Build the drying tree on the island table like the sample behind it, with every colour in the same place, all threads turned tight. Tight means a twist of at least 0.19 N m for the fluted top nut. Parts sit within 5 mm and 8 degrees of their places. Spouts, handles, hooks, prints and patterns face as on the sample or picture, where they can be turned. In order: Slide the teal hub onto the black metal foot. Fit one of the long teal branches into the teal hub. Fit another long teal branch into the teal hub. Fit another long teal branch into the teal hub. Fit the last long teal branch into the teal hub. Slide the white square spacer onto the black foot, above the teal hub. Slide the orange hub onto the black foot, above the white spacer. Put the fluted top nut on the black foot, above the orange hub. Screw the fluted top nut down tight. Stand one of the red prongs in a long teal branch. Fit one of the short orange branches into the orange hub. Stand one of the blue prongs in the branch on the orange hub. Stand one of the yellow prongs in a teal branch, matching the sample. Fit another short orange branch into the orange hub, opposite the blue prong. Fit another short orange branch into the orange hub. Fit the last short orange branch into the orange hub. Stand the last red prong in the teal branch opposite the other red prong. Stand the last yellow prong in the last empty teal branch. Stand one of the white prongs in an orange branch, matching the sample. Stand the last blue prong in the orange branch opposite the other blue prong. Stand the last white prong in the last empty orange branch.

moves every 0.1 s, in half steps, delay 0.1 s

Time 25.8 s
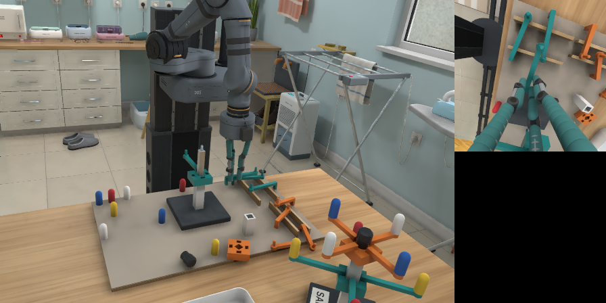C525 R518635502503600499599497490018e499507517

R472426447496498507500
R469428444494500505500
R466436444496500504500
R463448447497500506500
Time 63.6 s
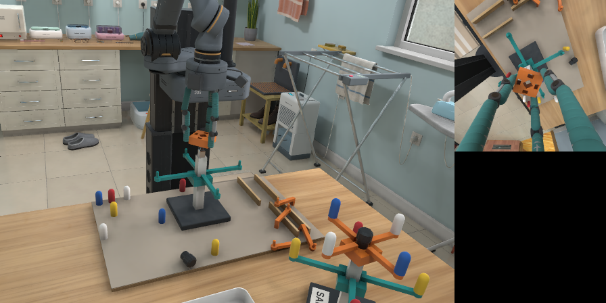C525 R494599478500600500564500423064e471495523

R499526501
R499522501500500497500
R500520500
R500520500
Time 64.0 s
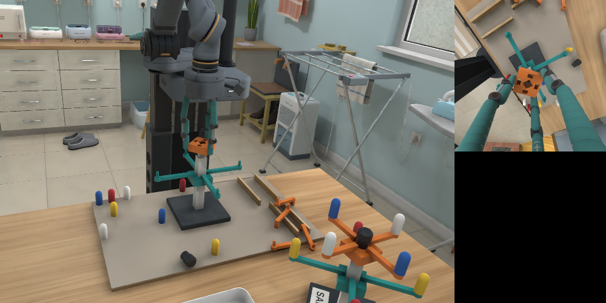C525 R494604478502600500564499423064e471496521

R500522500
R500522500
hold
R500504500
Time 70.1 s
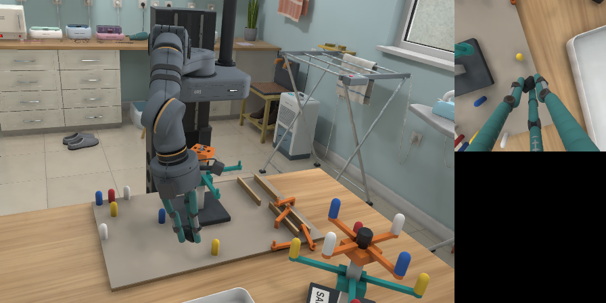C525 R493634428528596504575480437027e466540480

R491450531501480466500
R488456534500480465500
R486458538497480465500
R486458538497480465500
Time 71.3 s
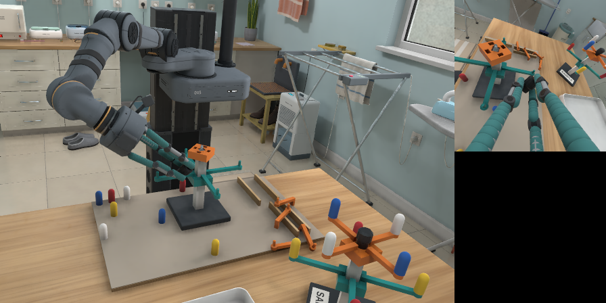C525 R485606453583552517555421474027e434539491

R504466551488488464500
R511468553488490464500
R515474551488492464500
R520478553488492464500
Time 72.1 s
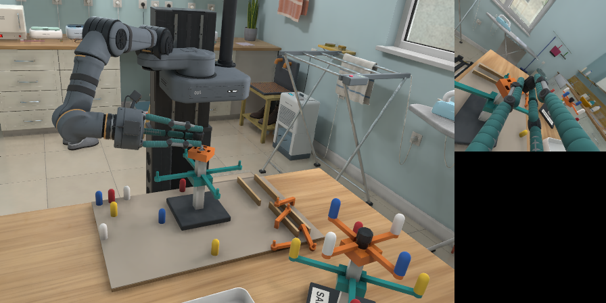C525 R492596476597507522508400497027e429546496

R507512516495498486500
hold
R501500501
hold
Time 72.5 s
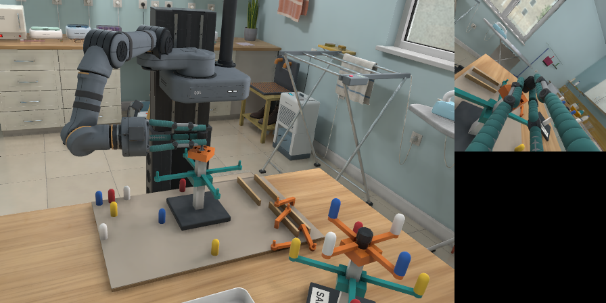C525 R493598479597499522499400500027e429550495

hold
hold
R500506500503500497500
R500514500506500497500
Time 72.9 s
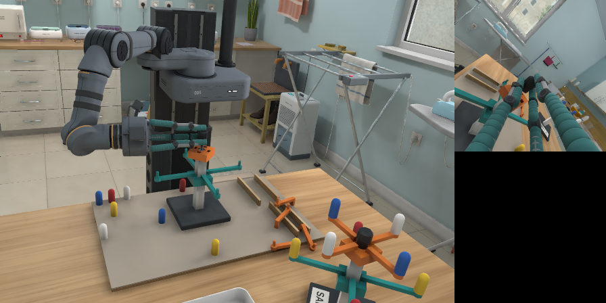C525 R493598479597499523499400500027e429550495

R500516500506500497500
R500514500
R500508500
hold
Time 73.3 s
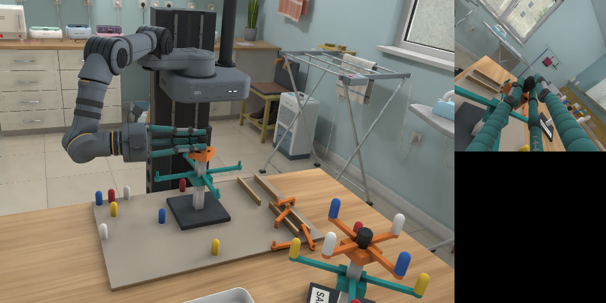C525 R493601479597497523497400496027e429555494

hold
R500500500500500500512
hold
hold
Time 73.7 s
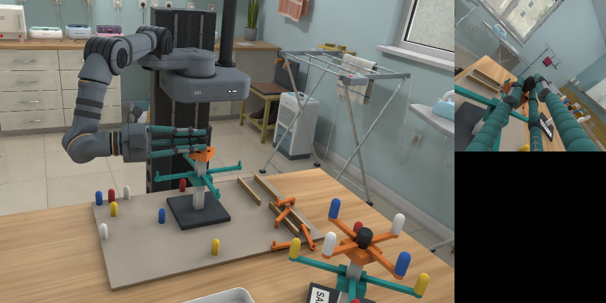C525 R493601479597497523497400497034e429555494

hold
R497500500
R482500495
R468502492499500501500
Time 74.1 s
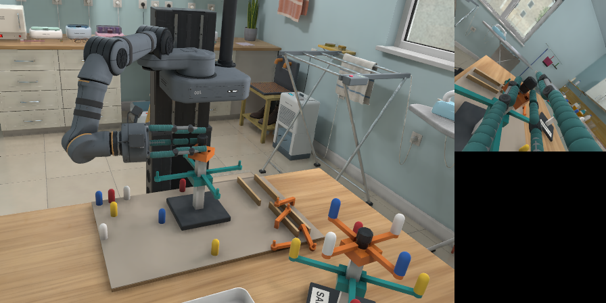C525 R493601479597497523497400496039e429555494

R469500493493500510500
R480496497485500519500
R490492498479500525500
R494490500477498528500e504430524
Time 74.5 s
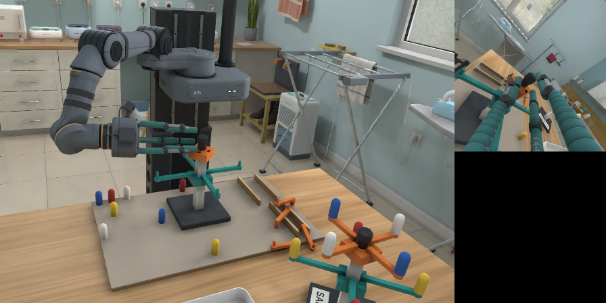C525 R487600477597511522510401506039e425547497

R497490500476496530500
R497490500476496530500
R500490500478494529500
R500490500478492529500
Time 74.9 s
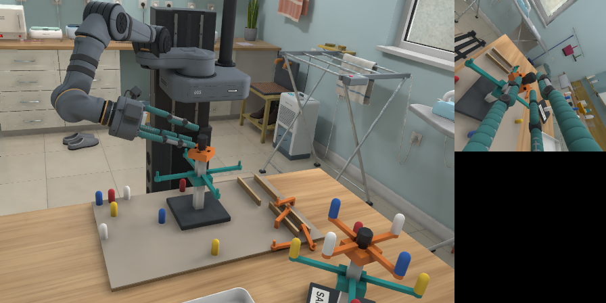C525 R486598477591536521531408524039e428531503

R503490500478492529500
R503490500479492531497
R504492502479490531497
R507494502479488531500
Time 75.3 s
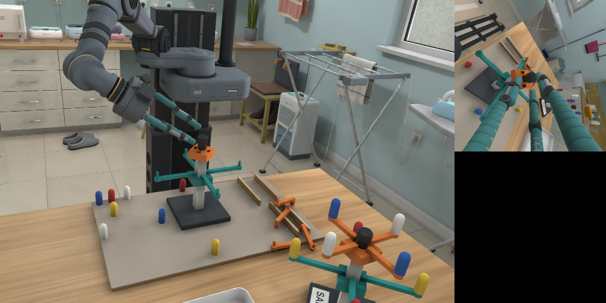C525 R487596478579559518548423541036e435517510

R507494502479488531500
R507494502481488532500
R508496503482488531500
R510496502482486531500
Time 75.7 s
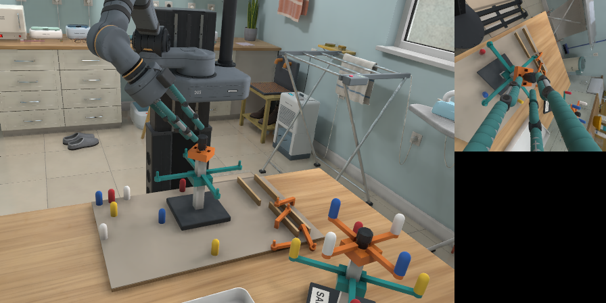C525 R488595478563576515559440555036e441508516

R508496500485486531500
R508496500486486532500
R508498503486484532500e539480527
R508496503486484532500
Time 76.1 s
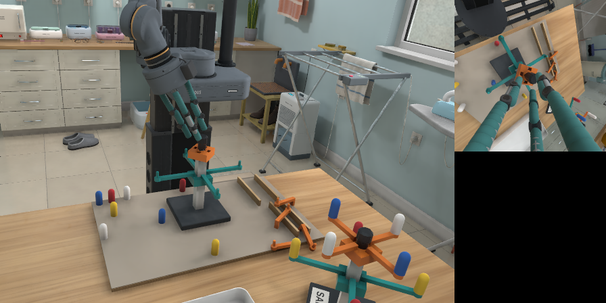C525 R490594478542590510564462567036e450501522

R506494503486484532500
R508496503489482532500
R510496502491482534500
R510496502492484532500
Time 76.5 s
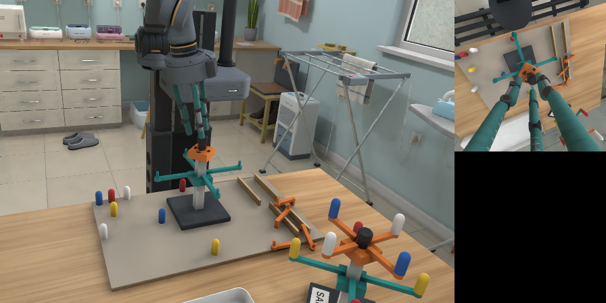C525 R492593479515599504560488579036e462497526

R513494505494488525500
R515494505495492518500
R510496502
R503498500500498503500
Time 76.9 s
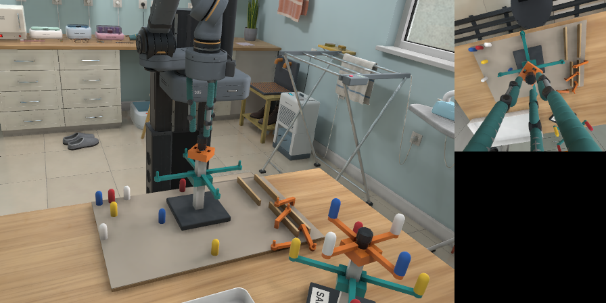C525 R495592479500600501556499583036e468496527

hold
hold
R500516500
R500530500499500499500
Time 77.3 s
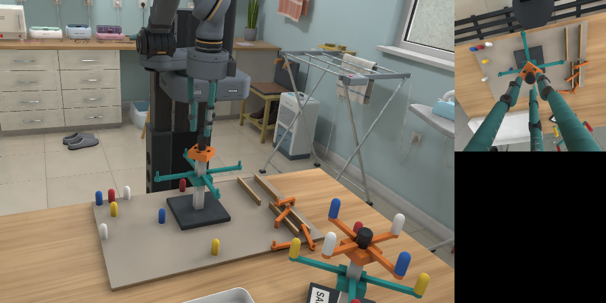C525 R495593479500600501556499583036e468496526

R499536501
R499530501499492499500
R500518500499454499500
R500506500500416500500
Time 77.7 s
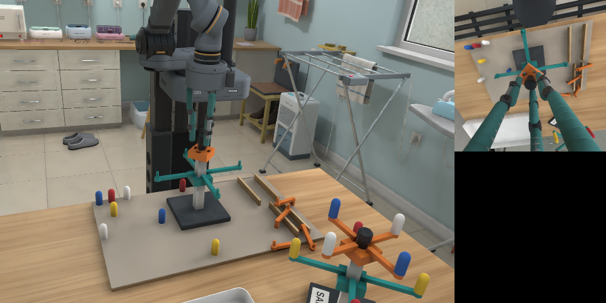C525 R494599480501600500549500587036e469498525

R500500500500398500500
R500500500500394500500
R500500500500392500500e500504500
R501500499500392500500
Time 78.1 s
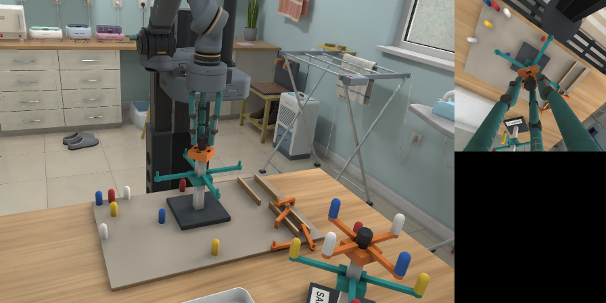C525 R495599479501600500465500594036e469498525

R500500500500394500500
R500500500500392500500
R500500500500392500500
R500500500500400500500
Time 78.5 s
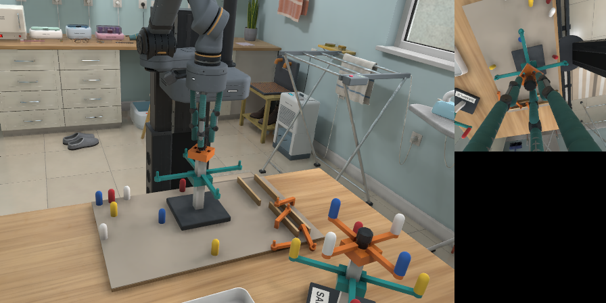C525 R495599479500600500408500539036e469497524

R500500500500438500500
hold
R500500500500498500500
hold
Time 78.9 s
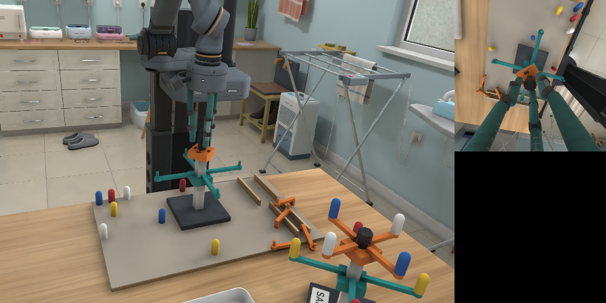C525 R495600479500600500401500512036e470497524

R500498500500500500487
hold
R500500500500508500500
R500502500500546500500
R500502500500584500500e496506504
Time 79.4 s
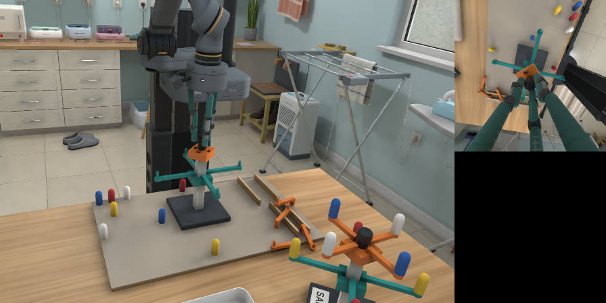C525 R495599479500600500402500519027e470497524

R500500500500602500500
R500500500499608501496
R500500500499608501500
R500500500499606501500
